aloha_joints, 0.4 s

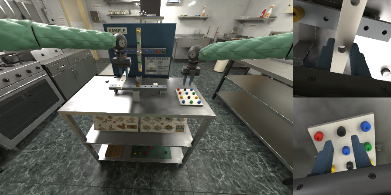R joints 122 47 -124 102 -71 77 -132, 787 -292 75, 0 0 -100, -3 -100 0, 32. L joints 118 38 -114 99 110 -82 53, 796 164 133, 0 0 -100, 3 100 0, 27. Torso joints 537. Camera 150 0 430, 80 1 -61, 1 -100 0
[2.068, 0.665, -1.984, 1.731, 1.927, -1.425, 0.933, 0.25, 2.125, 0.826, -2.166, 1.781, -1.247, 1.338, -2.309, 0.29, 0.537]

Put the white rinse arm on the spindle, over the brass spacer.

[2.082, 0.563, -1.948, 1.738, 1.971, -1.420, 1.037, 0.00, 2.125, 0.826, -2.166, 1.781, -1.247, 1.339, -2.309, 0.29, 0.536]
